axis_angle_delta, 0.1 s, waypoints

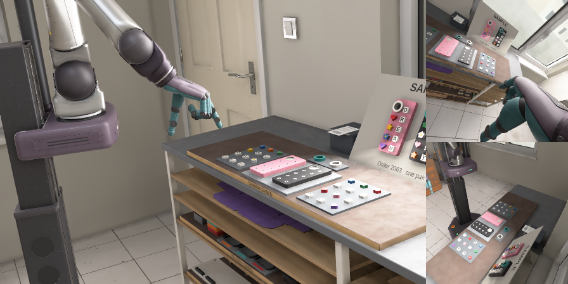R 346 -302 283, 0 0 -100, 100 0 0, 72, tips 15 -12 123, 15 106 124, 6 44 75, -10 40 66, -21 39 60. Base. Camera 208 -1618 639, 13 95 -29, 98 -16 -10

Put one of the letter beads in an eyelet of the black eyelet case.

position: 0.0 0.0 0.0; rotation: 0.23 -0.40 -0.89 0.1; gripper: 7.2; thumb: 0.0 0.0 0.0; index: 0.1 0.0 0.0; middle: 0.0 0.0 0.0; ring: 0.0 0.0 0.0; little: 0.0 0.0 0.1
base: 5.8 -1.2 -0.1
